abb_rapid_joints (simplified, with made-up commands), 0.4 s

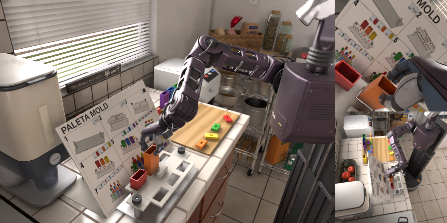R joints 108 -4 -116 84 77 -80 117, 531 86 139, 0 1 -100, 89 -46 -1, 21, tips 14 22 104, 21 56 105, 6 56 105, -8 35 47, -18 35 43. Torso joints 729. Base. Camera 473 739 643, 2 -88 -48, -100 -4 3
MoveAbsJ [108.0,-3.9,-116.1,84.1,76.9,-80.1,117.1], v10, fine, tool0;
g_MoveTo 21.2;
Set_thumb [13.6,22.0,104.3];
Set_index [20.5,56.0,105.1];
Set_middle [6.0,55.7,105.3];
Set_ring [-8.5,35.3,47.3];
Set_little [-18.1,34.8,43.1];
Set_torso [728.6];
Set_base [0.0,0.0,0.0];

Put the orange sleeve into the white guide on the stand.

MoveAbsJ [104.5,-3.8,-115.6,83.7,73.5,-80.7,118.1], v50, fine, tool0;
g_MoveTo 6.5;
Set_thumb [15.8,43.0,97.3];
Set_index [19.0,45.9,102.3];
Set_middle [5.2,44.8,101.2];
Set_ring [-8.6,35.4,47.1];
Set_little [-17.8,34.9,43.1];
